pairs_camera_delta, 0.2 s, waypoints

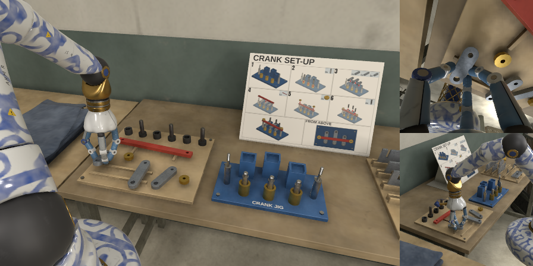R -279 70 807, -4 91 41, 97 13 -20, 21, tips 0 -31 147, 9 7 148, -10 8 149. Base. Camera 537, 0 -84 -54

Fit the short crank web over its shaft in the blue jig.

position x=+2 y=-25 z=-17 grip=-15 thumb thumb_x=+0 thumb_y=+16 thumb_z=-6 index index_x=-4 index_y=-9 index_z=-3 middle middle_x=+4 middle_y=-8 middle_z=-3 | base forward=+0 left=+0 turn_left=+0.0
